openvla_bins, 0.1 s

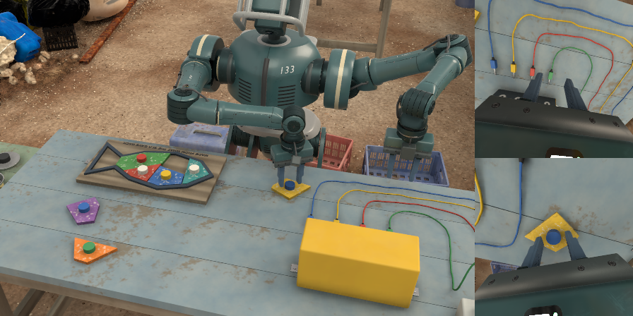R 153 65 1495, 1 81 59, -97 16 -19, 44. L 415 41 1310, 0 80 60, 96 16 -22, 44. Base. Camera 980, -1 -80 -59

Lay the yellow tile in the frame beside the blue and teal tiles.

128 130 130 128 128 128 101 128 128 128 128 128 128 101 128 128 128
